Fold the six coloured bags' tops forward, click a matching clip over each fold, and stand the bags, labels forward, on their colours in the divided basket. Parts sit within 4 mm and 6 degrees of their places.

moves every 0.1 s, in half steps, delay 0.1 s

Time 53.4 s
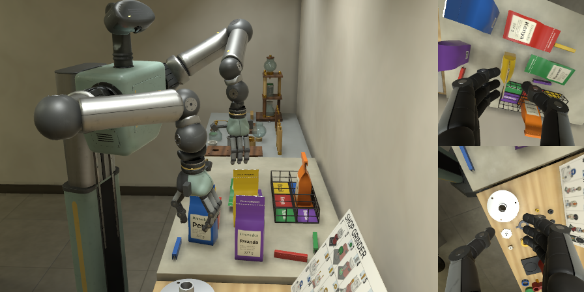C519 R483644512502600506595500468048t500463646i523528647m500528647r477528647e412567484 L511645626500600500491500600038t500529645i523473647m500473647r477473646e517543696

R501484478490500503500t500501500i500499500e513470511 L394512435499550503500e505496399
Rt500503500 L406512444499542503500
Rt500502500m500499500 L428512457500532500500
Rt500505499i500498499m500497499r500498499 L455508475500520500500
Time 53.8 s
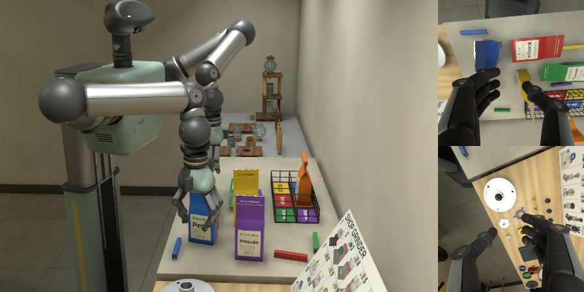C519 R483642507500600500595500467043t500467645i523527647m500527647r477527647e415559486 L490647613500600501525499597038t500529645i523473647m500473647r477473646e518542676

Rt500502500i500500499m500499500r500501500 L483502494498508501500
Rr500499500 L498500504
Rt500504499i500499500m500499500r500499500
Rt500502500i500501500m500501500r500501500
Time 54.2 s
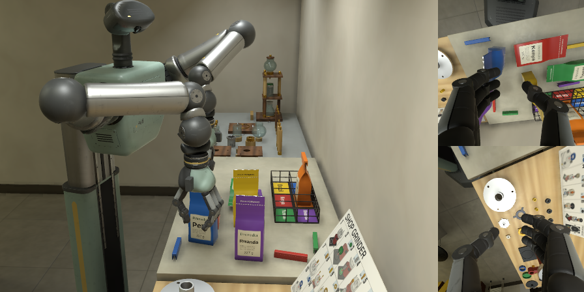C519 R484641507499600499595500468039t500470645i523527646m500526647r477526646e415559486 L486648611500600500531500595038t500529645i523473647m500473647r477473646e518542669

Rr500501500
hold
hold
hold
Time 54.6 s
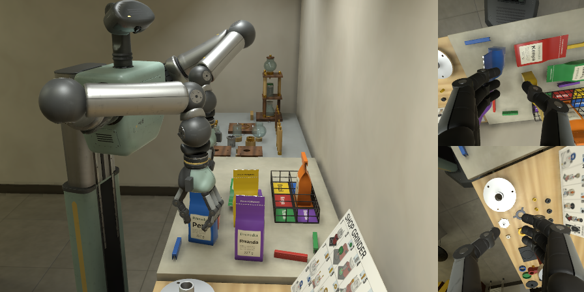C519 R483642507500600500595500468038t500471645i523527646m500527647r477527646e415559486 L486648611500600500531500595038t500529645i523473647m500473647r477473646e518542669

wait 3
L499500503
L500500504
hold
hold
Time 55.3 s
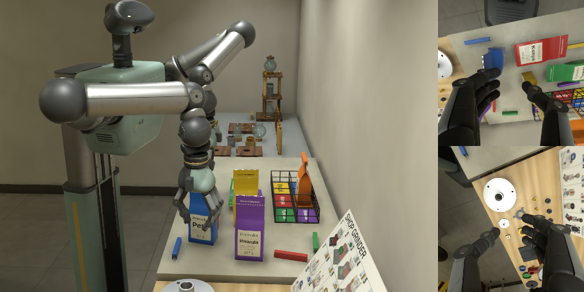C519 R483642507500600500595500468038t500471645i523527646m500527647r477527646e415559486 L486648611500600500531500595038t500529645i523473647m500473647r477473646e518542670

hold
L497512495
L496526489
L493530481
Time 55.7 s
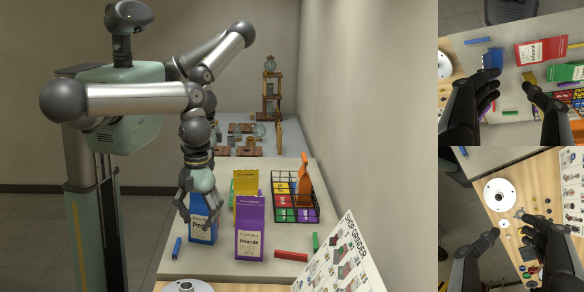C519 R483641507500600500595500468038t500471645i523527646m500527647r477527646e415559486 L486649611500600500531500595038t500529645i523473647m500473647r477473646e518543669

L491526473
L488520468
L487514466
L486518469
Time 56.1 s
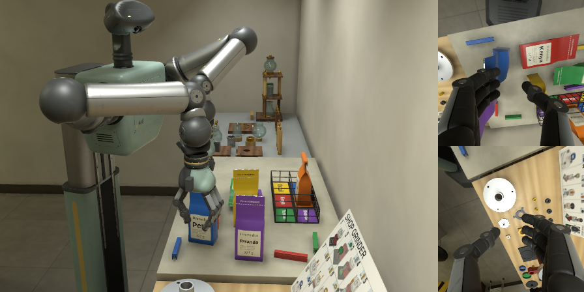C519 R484642507499600500595500468038t500471645i523527646m500527647r477527646e415559486 L485655605500600501531499595038t500529645i523473647m500473647r477473646e519547660

L488526472
L493532484e497518467
L497534495
L501532506
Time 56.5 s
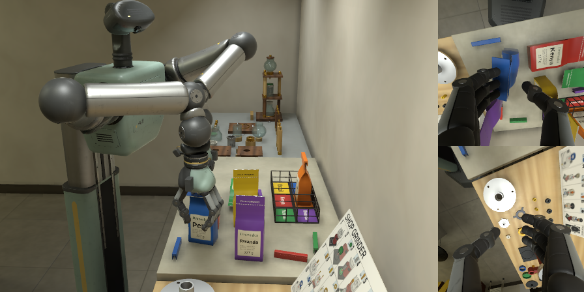C519 R483642507500600500595500468038t500471645i523527646m500527647r477527646e415559486 L483661599500600501531499595038t500529645i523473647m500473647r477473646e518551652

L503526517
L505516520
L504508519
L500502512
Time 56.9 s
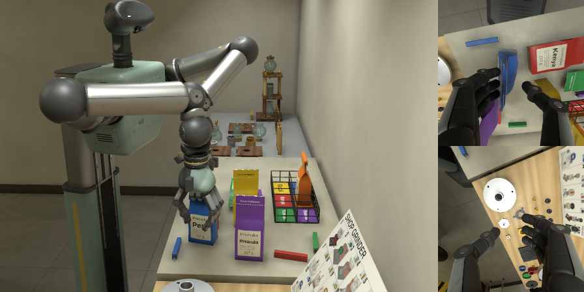C519 R484642507500600500595500468038t500471645i523527646m500527647r477527646e415559486 L483667601500600500531500595038t500529645i523473647m500473647r477473646e520555652

L499500505
hold
hold
L494476494500504500500t500502500i500498500m500498500r500498500
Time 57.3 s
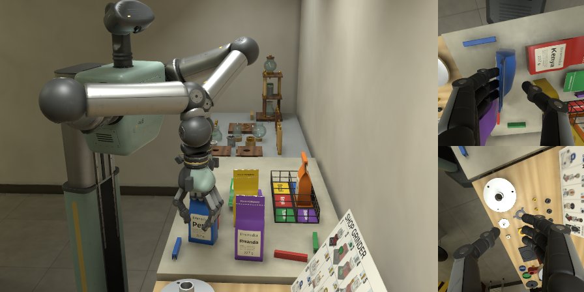C519 R483642507500600500595500468038t500471645i523527646m500527647r477527646e415559486 L484667602500600500531500595038t500529645i523473647m500473647r477473646e520555653

L489450486500512500500t500505500i500495500m500495500r500495500
L480430482500528500500t500507500i500493500m500494500r500493500
L469424479500544500500i500495500m500495500e472446496
L460442461501556502500r500497500e464456470
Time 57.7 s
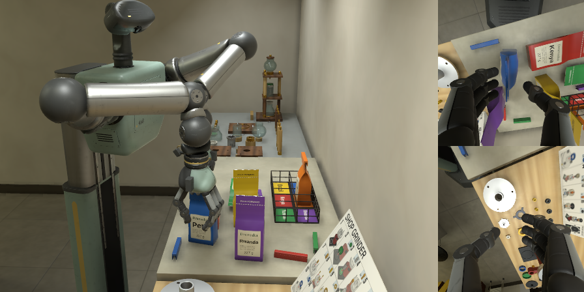C519 R484642507499600500595500468038t500471645i523527646m500527647r477527646e415559486 L482658599500600500541500591045t500532645i523469647m500469647r477469646e517549653

L453474437499562503500e460478440
L447516422499572503500
L446556425499576503500
L452590447499576503500
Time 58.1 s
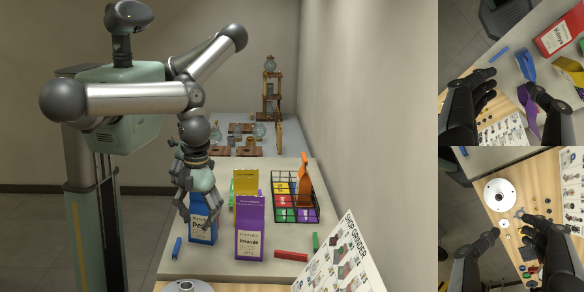C519 R483641507500600500595500468038t500471645i523527646m500527647r477527646e415559486 L472652587499600501577501563051t500535645i523467647m500466647r477466646e509544641

L463608478498572504500e477558430
L470622501495568503500e491574445
L479616515495558503500e516604467
L483602519497542502500e530614487
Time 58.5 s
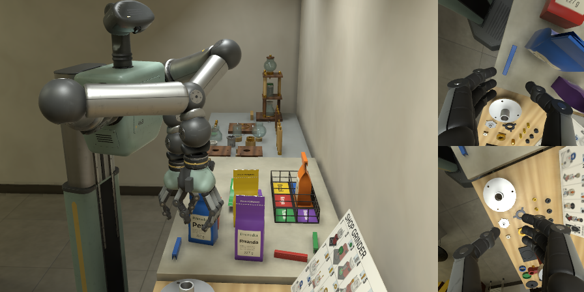C519 R483642507500600500595500468038t500471645i523527646m500527647r477527646e415559486 L464675579497600501599503515051t500535645i523466647m500466647r477466646e504556625

L490576518498526501500e525602499
L497540511499512498500e513560502
L497512507
hold
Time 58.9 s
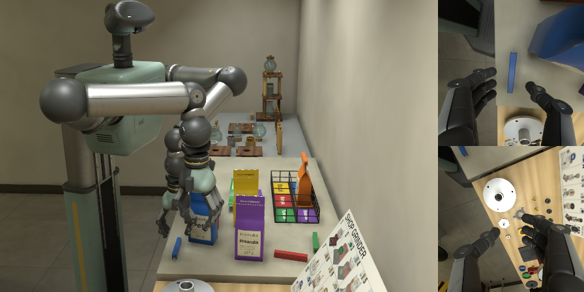C519 R484642507499600500595500468038t500471645i523527646m500527647r477527646e415559486 L461691582496600501600504492051t500535645i523466647m500466647r477466646e508576623

hold
hold
hold
hold
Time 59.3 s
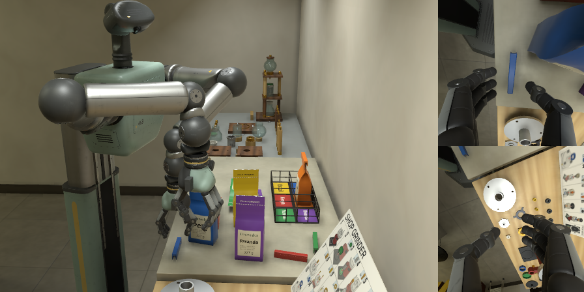C519 R483641507500600500595500468038t500471645i523527646m500527647r477527646e415559486 L461691582496600501600504492051t500535645i523466647m500466647r477466646e508576623

hold
L499520503t500498500i500502500m500502500r500501500e507532503
Re502500499 L501542502t500495500i500505500m500505500r500505500e510558506
L501548502498500501500t500492500i500509500m500509500r500508500e510568508
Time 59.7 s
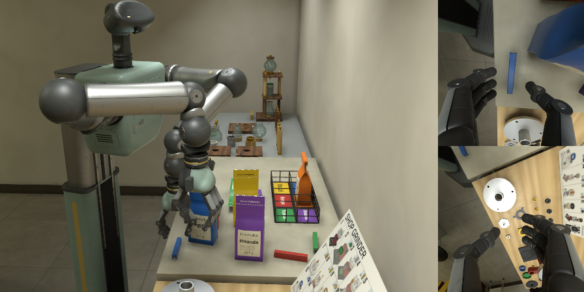C519 R483641507500600500595500468038t500471645i523527646m500527647r477527646e415559486 L461693582496600501600504492051t500535645i523467647m500467647r477466646e509579623

L501544502t500489500i500511500m500511500r500511500e505564509
L499534503500500500500t500488500i500512500m500512500r500512500e501554506
L498522504t500488500i500512500m500512500r500512500e500536504
L498510504t500488500i500512500m500512500r500512500e505524509
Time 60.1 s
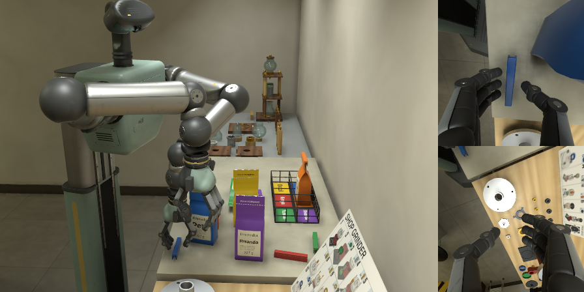C519 R484641507500600499595500468038t500471645i523527646m500527647r477527646e416558486 L462702582495600501600505492030t500525645i523478647m500478647r477477647e510592625

Lt500492500i500506500m500506500r500505500e505516509
Lt500495500i500505500m500505500r500505500
Lt500494498i500504499m500504499r500503499
L498500501t500481491i500511495m500511495r500510496
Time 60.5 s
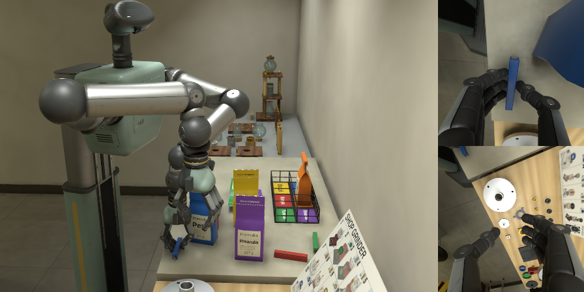C519 R483641507500600500595500468038t500471645i523527646m500527647r477527646e415559486 L461704582495600501600505492013t500517645i523487647m500486647r477486647e511596626

Lt500471483i500516492m500516492r500516493
L497494502t500474485i500514493m500515493r500514494
L494470501t500474486i500514494m500515494r500515494
L488438500500502500500t500472484i500516493m500517493r500516493
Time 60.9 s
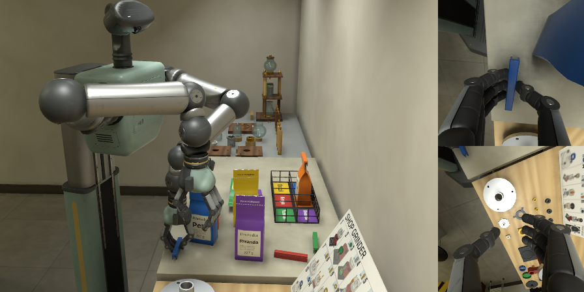C519 R483642507500600500595500468038t500471645i523527646m500527647r477527646e415559486 L461704582495600501600505492009t500514644i523489646m500488646r477487646e511596626

L477408493500508500500t500471483i500517492m500518492r500517492
L468388489500520500500
L474382488499546498500
L488382488501570497500r500517493e477382488
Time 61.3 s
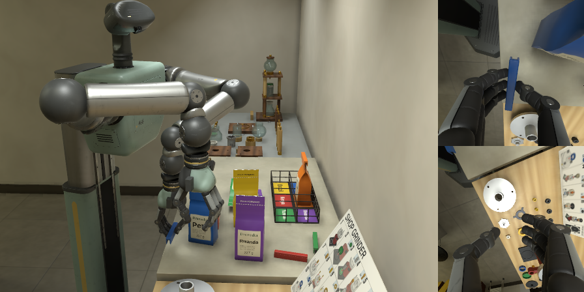C519 R484642507499600500595500468038t500471645i523527646m500527647r477527646e415559486 L457686580495600501599505485009t500514644i523488646m500488646r477487646e510585625

L509390495502588499500e479374503
L530402503502596499500e489392525
L550424521502594499500
L565438538503594501500
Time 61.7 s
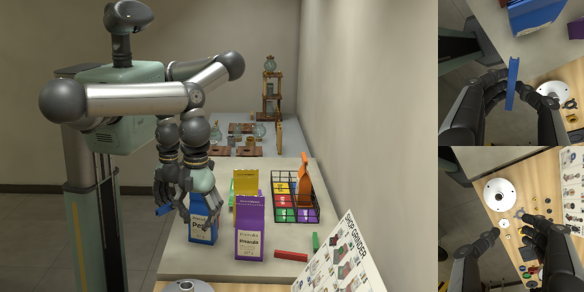C519 R483642507500600500595500468038t500471645i523527646m500527647r477527646e415559486 L459662579498600503572503431009t500514644i523488646m500488646r477487646e507561626

L570454556504594502500
L572470571503594501500
L568482583503586501500
L564490588504576502500
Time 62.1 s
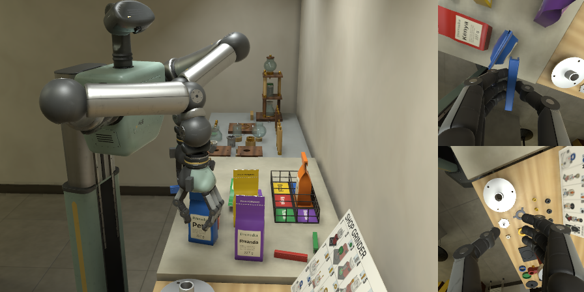C519 R484642507499600500595500468038t500471645i523527646m500527647r477527646e415559486 L474652590500600505511505401009t500514644i523488646m500488646r477487646e512549641

L551500574504552502500e519480570
L536506553503530501500e511490547
L517504529502512499500
hold
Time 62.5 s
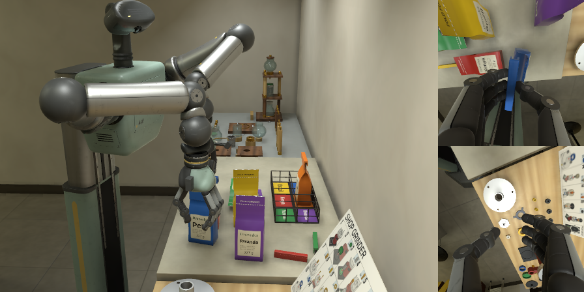C519 R484641507500600500595500468038t500471645i523527646m500527647r477527646e415559486 L485652605501600507471507405009t500514644i523488646m500488646r477487646e516544657

hold
hold
hold
hold
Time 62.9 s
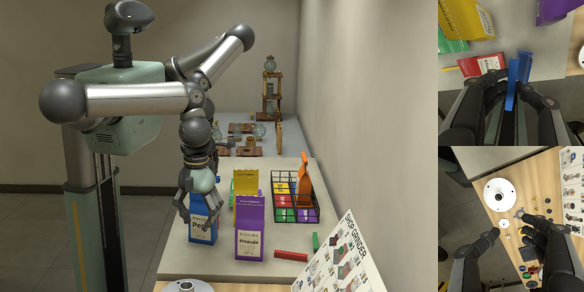C519 R483642507500600500595500468038t500471645i523527646m500527647r477527646e415559486 L486652606502600507470507405009t500514644i523488646m500488646r477487646e517544658

hold
hold
L495502487
L491506473501500497500
